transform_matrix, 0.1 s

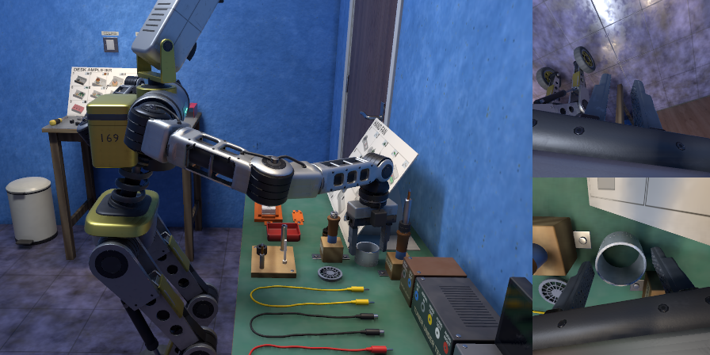R 566 -238 39, 0 0 -100, 98 18 0, 72. L -118 534 113, 0 0 -100, 65 76 0, 27. Base. Camera 217 -1203 570, 9 94 -33, 100 -9 2
right matrix: -0.176 0.984 0.003 0.566 0.984 0.176 -0.004 -0.238 -0.005 0.002 -1.000 0.039; gripper: 0.072
left matrix: -0.764 0.646 0.004 -0.118 0.646 0.764 -0.002 0.534 -0.004 0.001 -1.000 0.113; gripper: 0.027
base: 0.000 0.000 0.000

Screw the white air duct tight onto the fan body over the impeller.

right matrix: -0.176 0.984 0.001 0.566 0.984 0.176 -0.003 -0.238 -0.003 0.001 -1.000 0.037; gripper: 0.051
